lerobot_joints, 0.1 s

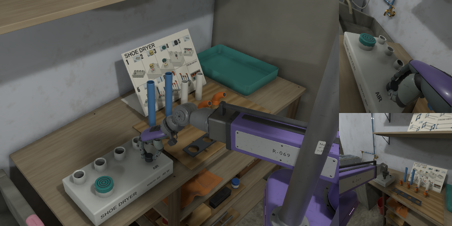R joints -68 83 43 19 -46 -26, 229 606 104, -3 6 -100, 7 100 6, 21, tips 14 30 122, 23 66 123, 5 66 122, -8 29 64, -17 31 56. Torso joints 706. Base. Camera -578 339 918, 78 19 -60, 23 -97 0
{"j1.pos": -68.1, "j2.pos": 82.6, "j3.pos": 42.8, "j4.pos": 18.7, "j5.pos": -45.7, "j6.pos": -26.1, "grip.pos": 23, "thumb_x.pos": 14.5, "thumb_y.pos": 29.7, "thumb_z.pos": 121.9, "index_x.pos": 23.5, "index_y.pos": 66.3, "index_z.pos": 122.9, "middle_x.pos": 5.3, "middle_y.pos": 66.1, "middle_z.pos": 122.5, "ring_x.pos": -8.0, "ring_y.pos": 29.1, "ring_z.pos": 64.0, "little_x.pos": -17.2, "little_y.pos": 31.1, "little_z.pos": 56.2, "t1.pos": 705.9, "forward.pos": 0.0, "left.pos": 0.0, "turn_left.pos": 0.0}

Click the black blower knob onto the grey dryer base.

{"j1.pos": -68.0, "j2.pos": 82.0, "j3.pos": 44.3, "j4.pos": 19.0, "j5.pos": -45.4, "j6.pos": -26.4, "grip.pos": 7, "thumb_x.pos": 17.3, "thumb_y.pos": 57.2, "thumb_z.pos": 110.6, "index_x.pos": 21.4, "index_y.pos": 50.8, "index_z.pos": 118.7, "middle_x.pos": 5.1, "middle_y.pos": 52.0, "middle_z.pos": 116.6, "ring_x.pos": -8.3, "ring_y.pos": 29.3, "ring_z.pos": 62.7, "little_x.pos": -16.7, "little_y.pos": 31.1, "little_z.pos": 57.0, "t1.pos": 706.0, "forward.pos": 0.0, "left.pos": 0.0, "turn_left.pos": 0.0}
